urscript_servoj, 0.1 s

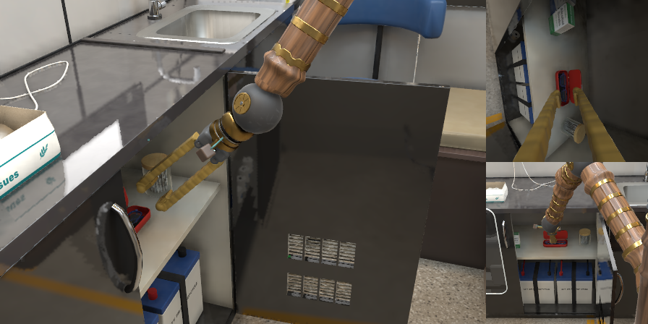R joints -28 57 89 61 -20 47, 1094 472 130, 72 5 -69, 68 7 73, 35. Camera 584 1310 730, 30 -82 -48, -94 -33 -2
servoj([-0.4960, 0.9931, 1.5599, 1.0597, -0.3506, 0.8158])
rq_move(192)

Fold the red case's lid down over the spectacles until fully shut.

servoj([-0.5063, 1.0224, 1.5153, 1.0888, -0.4299, 0.8543])
